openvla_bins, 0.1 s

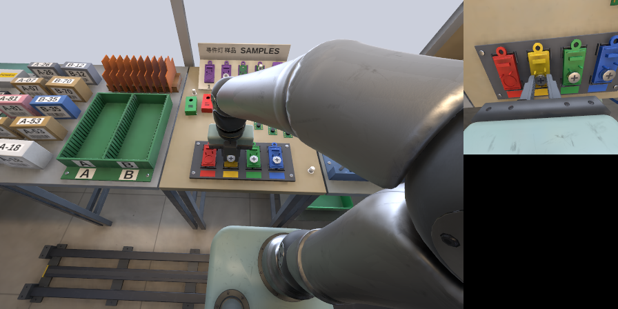R -2 7 567, 0 54 84, 100 3 -2, 23. Camera 513, 0 -54 -84

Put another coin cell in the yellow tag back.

128 128 128 128 128 128 77
